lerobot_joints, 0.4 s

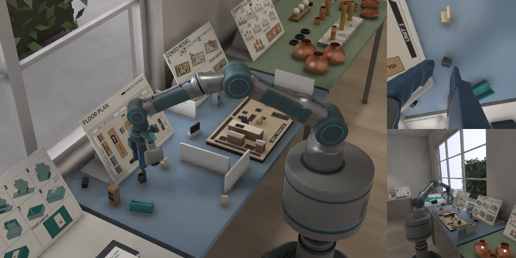R joints -34 54 61 -1 66 -27, 621 391 102, -1 -2 -100, -87 49 0, 37. Torso joints 118. Base. Camera -416 1711 1463, 42 -69 -58, -86 -52 -1
{"j1.pos": -33.7, "j2.pos": 53.7, "j3.pos": 60.7, "j4.pos": -0.8, "j5.pos": 66.5, "j6.pos": -26.7, "grip.pos": 42, "t1.pos": 118.1, "forward.pos": 0.0, "left.pos": 0.0, "turn_left.pos": 0.0}

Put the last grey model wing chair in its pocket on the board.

{"j1.pos": -33.8, "j2.pos": 55.2, "j3.pos": 60.9, "j4.pos": -0.4, "j5.pos": 64.0, "j6.pos": -28.0, "grip.pos": 42, "t1.pos": 118.2, "forward.pos": 0.0, "left.pos": 0.0, "turn_left.pos": 0.0}
